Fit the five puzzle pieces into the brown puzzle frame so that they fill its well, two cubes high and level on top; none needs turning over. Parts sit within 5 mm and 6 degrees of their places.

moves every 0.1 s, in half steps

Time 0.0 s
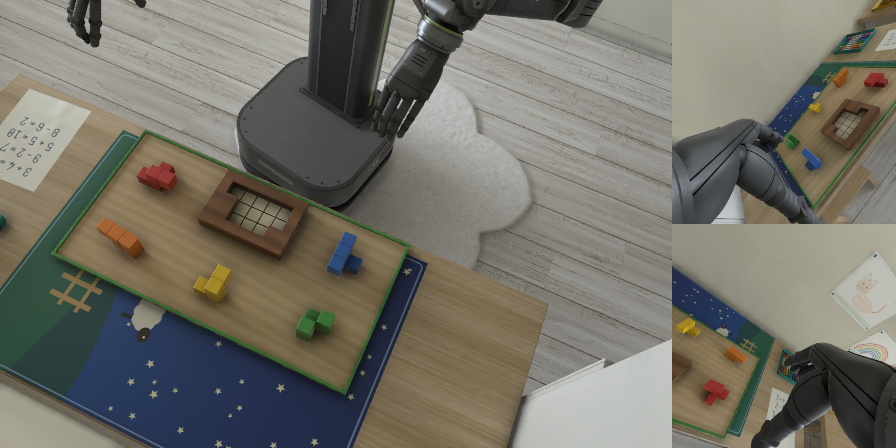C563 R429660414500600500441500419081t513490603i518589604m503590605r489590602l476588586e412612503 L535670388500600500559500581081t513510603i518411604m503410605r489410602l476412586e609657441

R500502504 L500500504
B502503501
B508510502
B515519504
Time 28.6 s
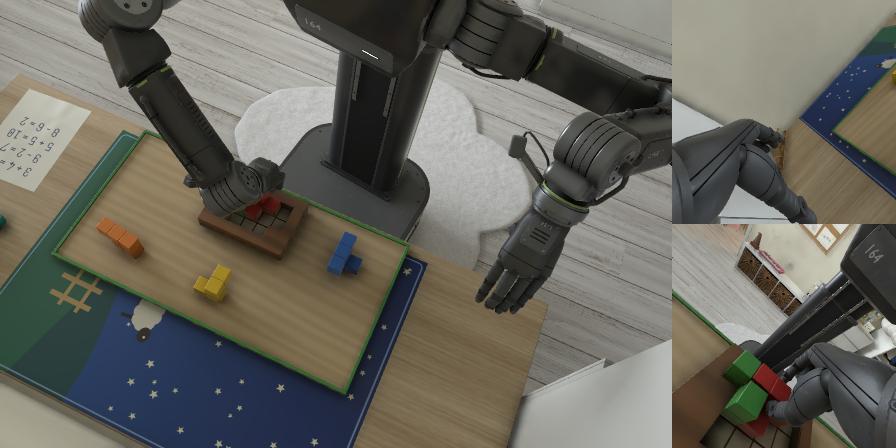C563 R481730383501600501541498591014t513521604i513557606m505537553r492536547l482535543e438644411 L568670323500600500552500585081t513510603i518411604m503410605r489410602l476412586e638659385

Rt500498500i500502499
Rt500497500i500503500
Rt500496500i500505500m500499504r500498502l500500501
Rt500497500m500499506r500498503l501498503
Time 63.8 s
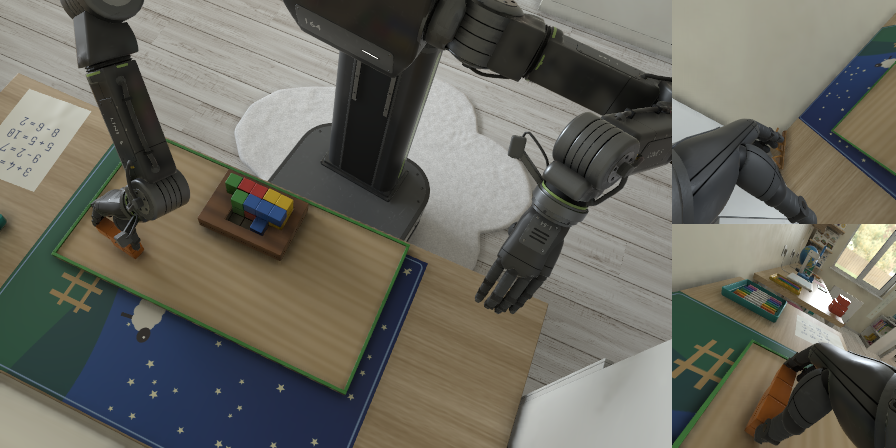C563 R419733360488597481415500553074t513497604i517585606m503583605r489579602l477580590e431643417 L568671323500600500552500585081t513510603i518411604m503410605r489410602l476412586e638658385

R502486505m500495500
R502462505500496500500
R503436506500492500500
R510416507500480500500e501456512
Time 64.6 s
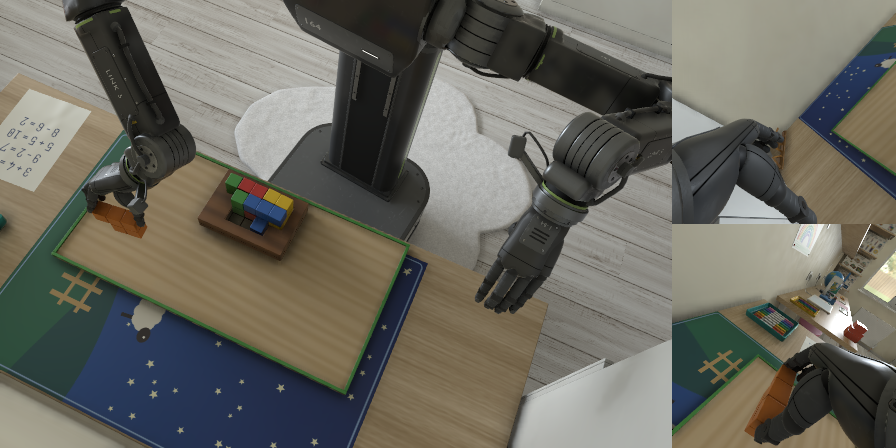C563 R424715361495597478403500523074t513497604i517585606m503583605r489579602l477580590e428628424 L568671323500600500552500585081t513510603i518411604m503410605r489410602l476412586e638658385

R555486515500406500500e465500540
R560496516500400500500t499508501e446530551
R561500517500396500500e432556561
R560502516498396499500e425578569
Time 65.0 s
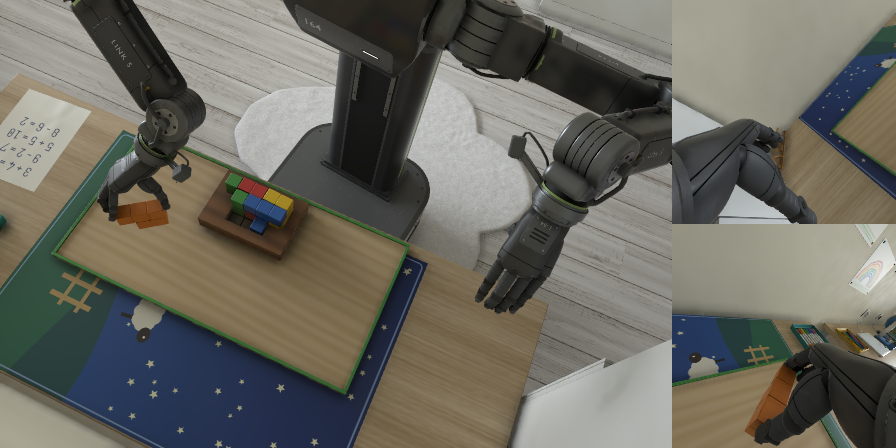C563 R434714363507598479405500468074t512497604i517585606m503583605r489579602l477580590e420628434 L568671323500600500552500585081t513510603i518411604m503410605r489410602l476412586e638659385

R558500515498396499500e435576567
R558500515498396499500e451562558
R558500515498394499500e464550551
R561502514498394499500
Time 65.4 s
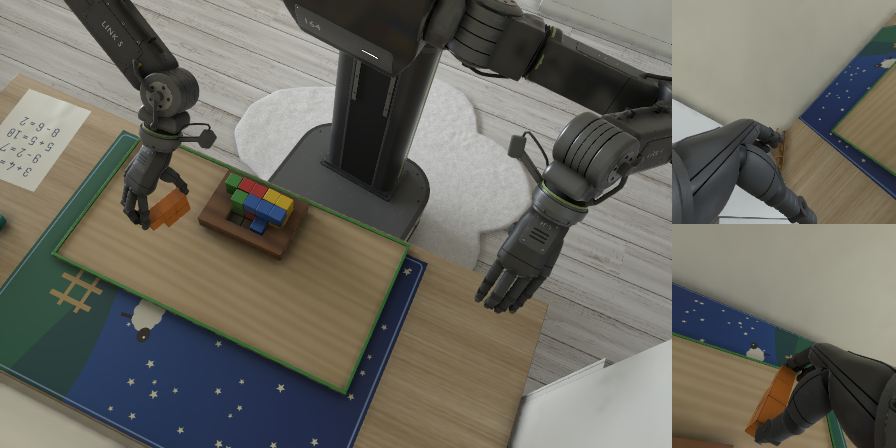C563 R444714365517598487438500421074t512497604i517585606m503583605r489579602l477580590e410637446 L568671323500600500552500585081t513510603i518411604m503410605r489410602l476412586e638658385

R559502513498394499500e486522522
R561502514498394499500e495514506
R562502515499394497500e499516493
R562502515499396497500e505516478
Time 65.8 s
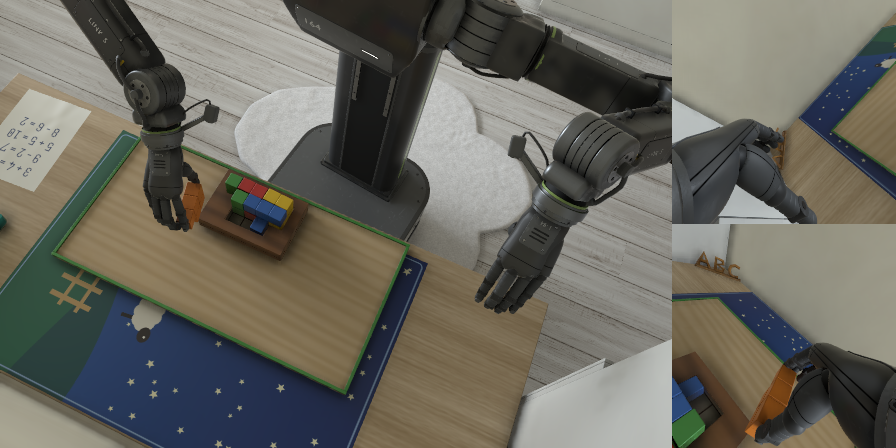C563 R454714367521598500493501400074t512497604i517585606m503583605r489579602l477580590e408640451 L568671323500600500552500585081t513510603i518411604m503410605r489410602l476412586e638658385

R562500510497396496500e506530467
R562500508496396495500
R564498507496396495500
R566498508497396494500
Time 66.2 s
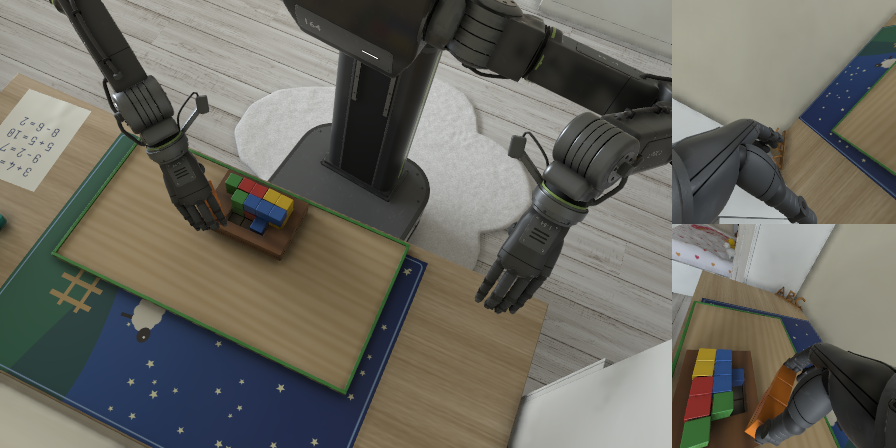C563 R463714368518598511548501412074t512497604i517585606m503583605r489579602l477580590e408645448 L568671323500600500552500585081t513510603i518411604m503410605r489410602l476412586e638659385

R567498510498400495500
R560498511499408493500e532564422
R553500512500422496500e536552427
R540500510499440497500e535536433
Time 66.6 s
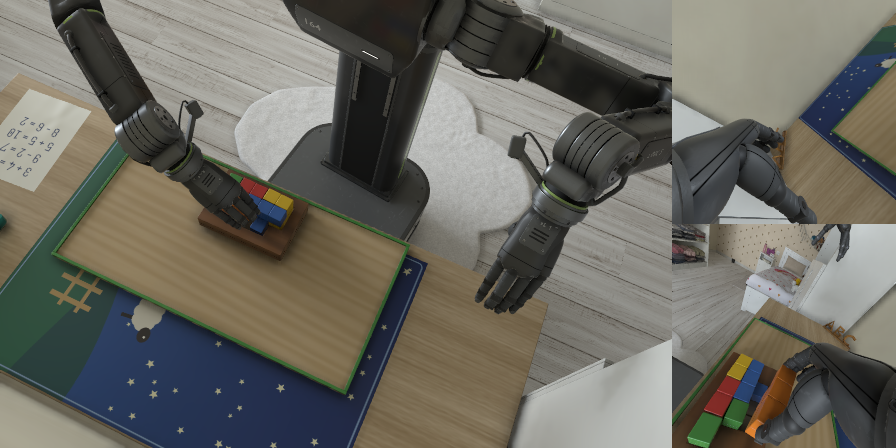C563 R473714370513597519584499446074t512497604i517585606m503583605r489579602l477580590e411654440 L568671323500600500552500585081t513510603i518411604m503410605r489410602l476412586e638658385

R528504508499458497500
R517510507500474500500
R508514506500486500500
hold
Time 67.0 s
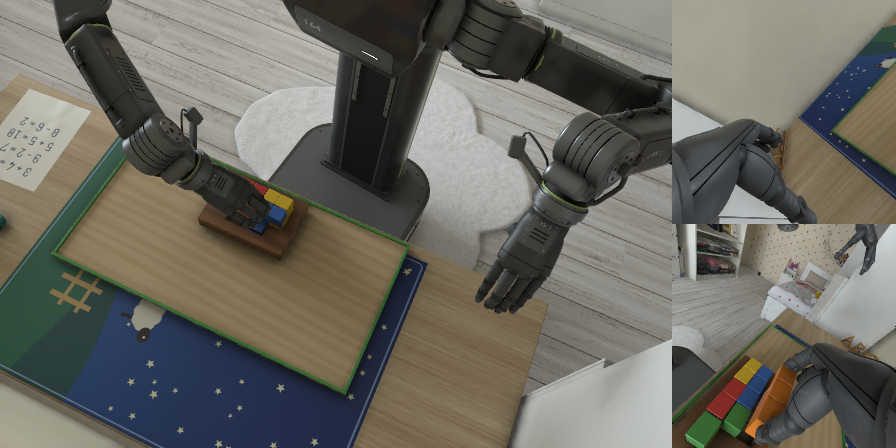C563 R475715370511597521591498459074t512497604i517585606m503583605r489579602l477580590e414656435 L568671323500600500552500585081t513510603i518411604m503410605r489410602l476412586e638659385

R500508504
R500504504
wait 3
R500502504
R502504505498502499500
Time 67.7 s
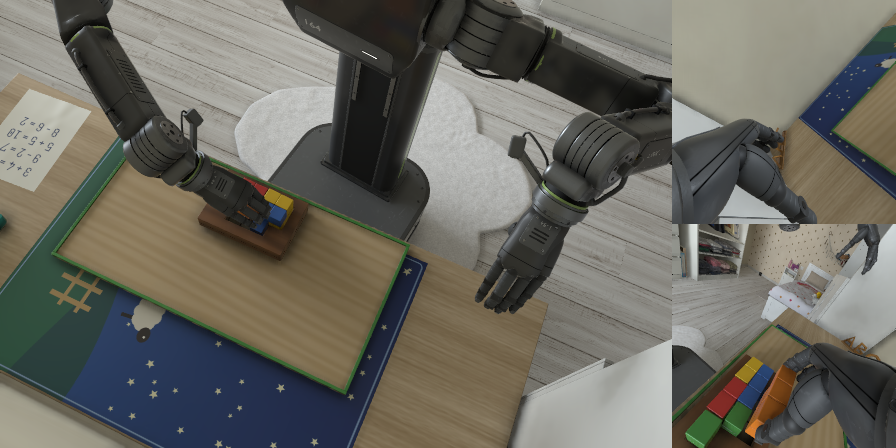C563 R475716370511597521591498460074t512497604i517585606m503583605r489579602l477580590e414657435 L568671323500600500552500585081t513510603i518411604m503410605r489410602l476412586e638659385

R502508505
R499510506
R500512504
R500514504
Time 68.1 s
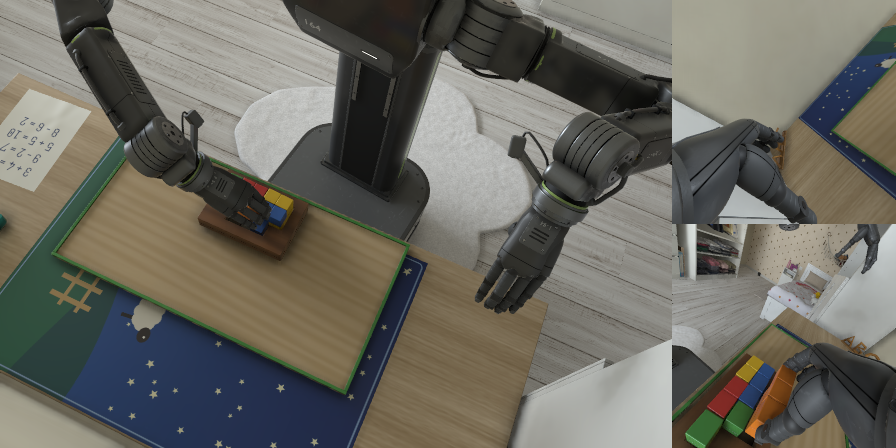C563 R475717370511597520591498459074t512497604i517585606m503583605r489579602l477580590e413658435 L568671323500600500552500585081t513510603i518411604m503410605r489410602l476412586e638659385

R500516504500500500500
R500516504
R500516504
R500516504t501508501i500496501
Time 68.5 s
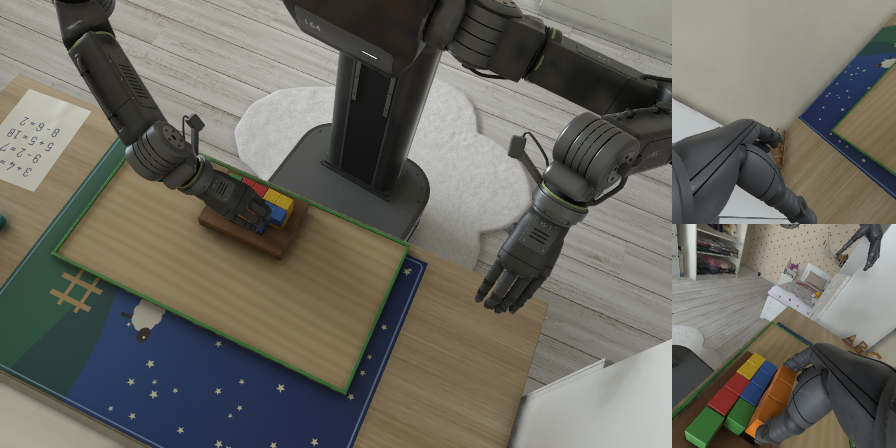C563 R475720370512597520591498459074t512497604i517585606m503583605r489579602l477580590e414659435 L568671323500600500552500585081t513510603i518411604m503410605r489410602l476412586e638659385

R500514504
R498514504
R498514504
R500516504
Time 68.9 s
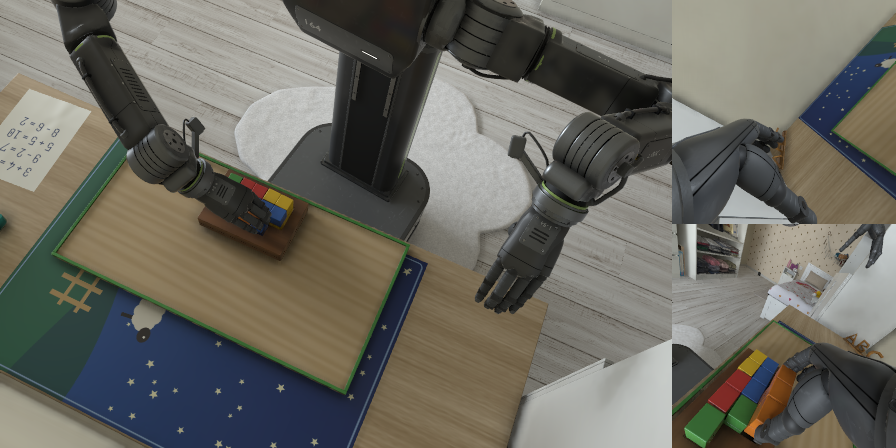C563 R475722370512597520591497459074t513497604i517584606m503583605r489579602l477580590e414661435 L568671323500600500552500585081t513510603i518411604m503410605r489410602l476412586e638659385

R500516504
R500516504
R502516505
R502514505
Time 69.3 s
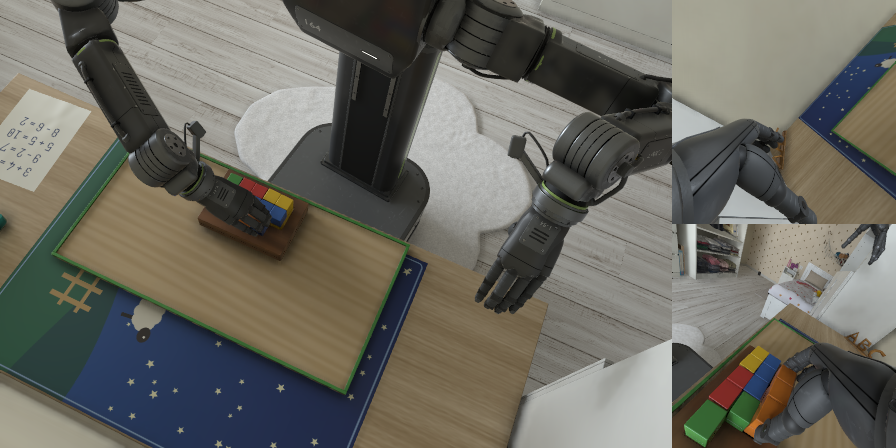C563 R475724371512597520591498459074t513497604i517584606m503583605r489579602l477580590e414662435 L568671323500600500552500585081t513510603i518411604m503410605r489410602l476412586e638659385

R503514504
R503514504
R501516503
R500516504
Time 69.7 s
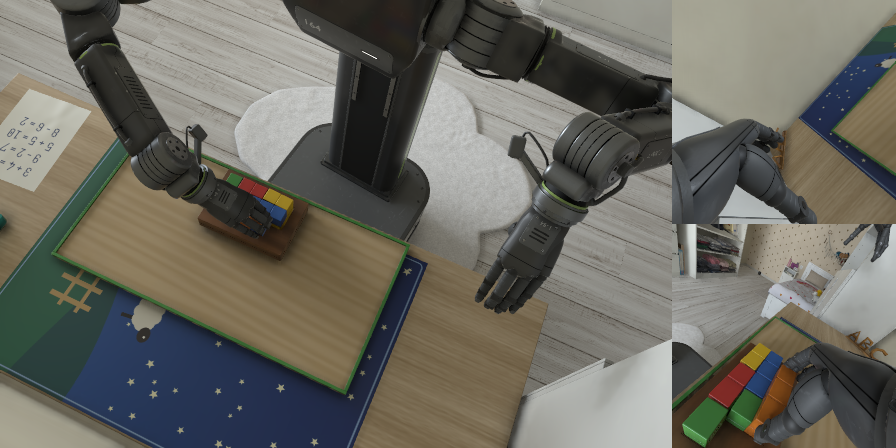C563 R476727370512597520591498459074t513497604i517584606m503583605r489579602l477580590e414663435 L568671323500600500552500585081t513510603i518411604m503410605r489410602l476412586e638659385

R500516504t499508501m501496500
R500514504e515512481
R498514504
R498514504
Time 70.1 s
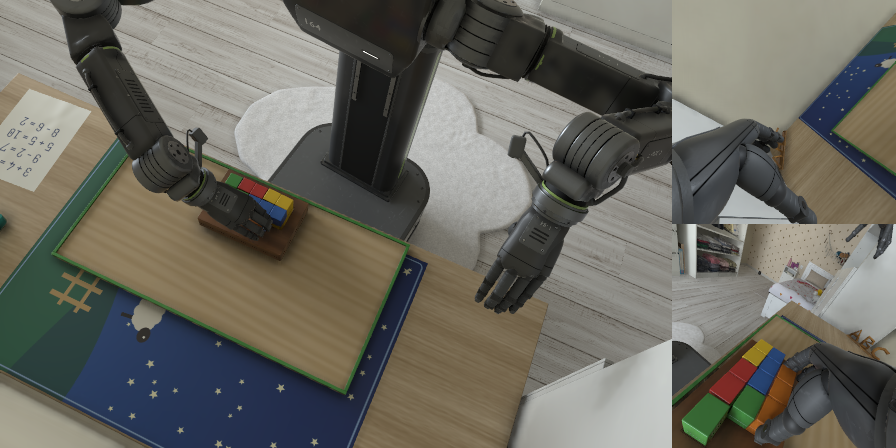C563 R475729370512597520591498459074t512497604i517584606m504583605r489579602l477580590e415664434 L568671323500600500552500585081t513510603i518411604m503410605r489410602l476412586e638658385

hold
R500506504
hold
hold
Rt500504501i500498500m500498500
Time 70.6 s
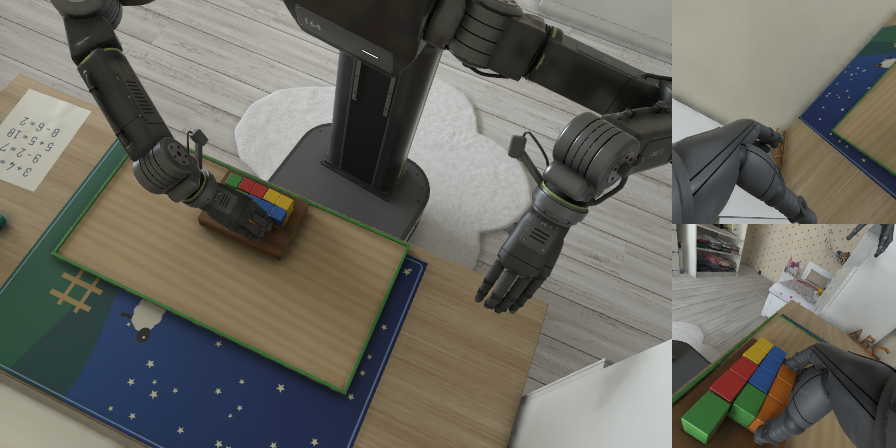C563 R475730370512597520591498459074t513497604i518584606m504583605r489579602l477580590e415665434 L568671323500600500552500585081t513510603i518411604m503410605r489410602l476412586e638658385

Rt501500500i500499500m500499500
Rt500499500i500501500m500501500r500501500l500501500
Rt500499500i500502500m500502500r500502500l500502499
Rt500498500i500502500m500503500r500503500l500503499
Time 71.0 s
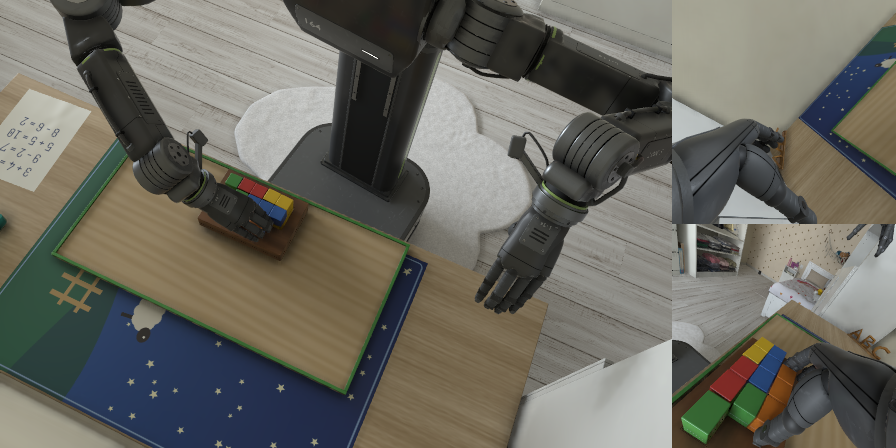C563 R475730370512597520591498459078t513495604i518586605m504585605r489581602l477580590e415665434 L568671323500600500552500585081t513510603i518411604m503410605r489410602l476412586e638658385

Rt500497500m500503500r500504500
Rm500503500l500503498
Rt500497499r500505500l500504498
Ri500502499r500505500l500504498
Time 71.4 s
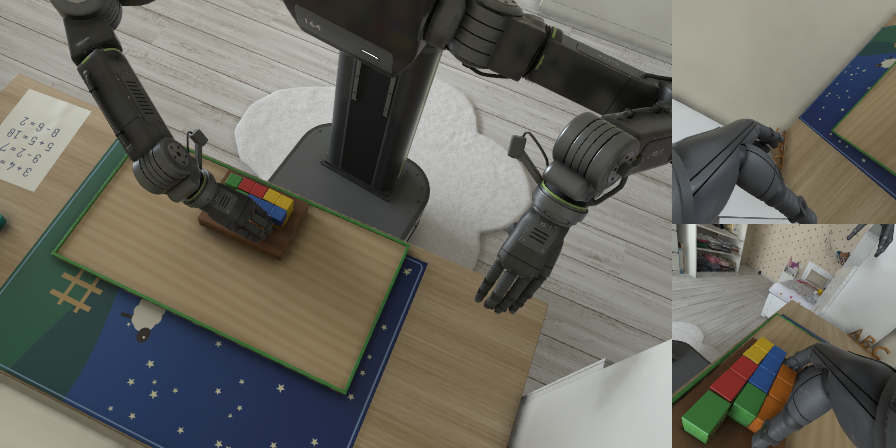C563 R475730370512597520591498459081t513491604i518587605m504588605r489586602l477585587e415665434 L568671323500600500552500585081t513510603i518411604m503410605r489410602l476412586e638658385

Ri500501500
hold
Rm499500500
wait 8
R500498504
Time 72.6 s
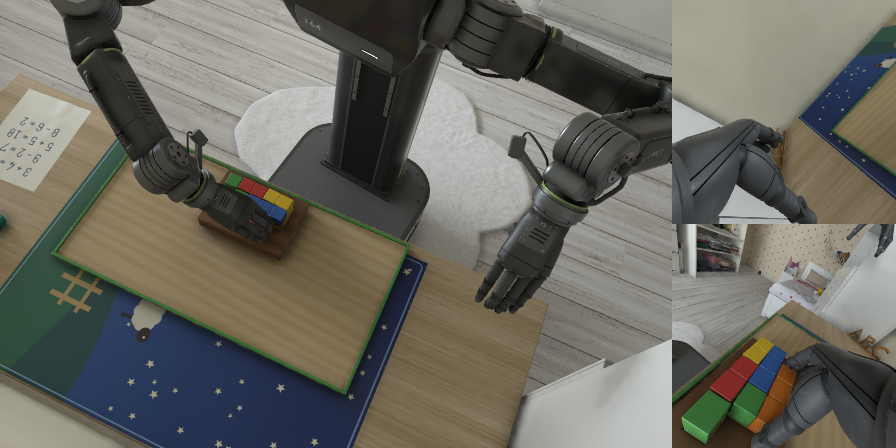C563 R475730370512597520591498459081t513490603i518588605m503588605r489588602l477587586e415665434 L568671323500600500552500585081t513510603i518411604m503410605r489410602l476412586e638658385

R500496504
R500486504
R496472507500502500500
R487448516496510503500
